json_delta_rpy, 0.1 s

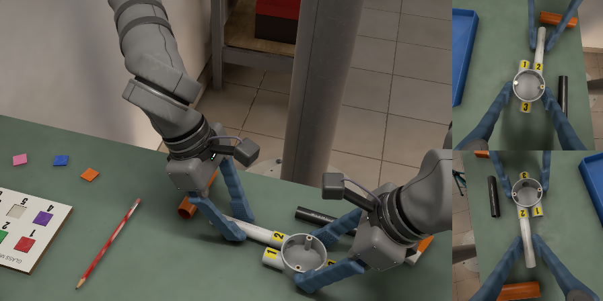R 685 -1 21, 2 43 -90, 100 -5 0, 18. L 707 123 24, -2 -50 -87, -100 6 0, 62. Camera 1096 133 634, -65 -24 -72, -35 94 0

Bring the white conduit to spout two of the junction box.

{"right": {"position": {"x": 0.0, "y": 0.1, "z": 0.0}, "grip": 0.00}, "left": {"position": {"x": 0.0, "y": 0.1, "z": 0.0}, "grip": 0.42}}
